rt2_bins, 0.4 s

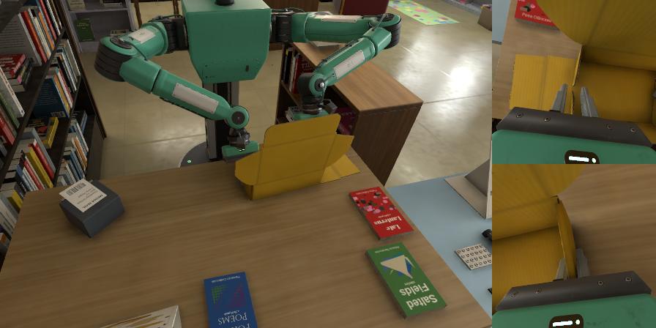R 647 -66 25, 46 3 -89, 5 -100 -1, 10. L 614 179 88, 42 2 -91, 4 -100 -1, 25. Base. Camera 1338 -256 750, -71 20 -67, 25 97 3

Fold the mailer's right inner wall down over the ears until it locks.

0 128 129 128 128 128 128 235 80 163 119 103 95 133 212 128 128 128
